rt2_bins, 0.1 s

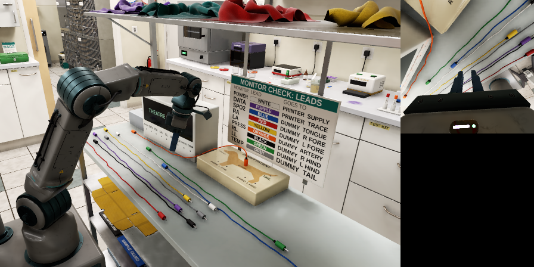R 482 -34 981, -19 15 -97, -62 -78 0, 19. Base. Camera -20 -827 1437, 56 72 -40, 79 -61 1

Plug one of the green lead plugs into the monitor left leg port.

0 126 134 126 126 123 142 212 128 128 128
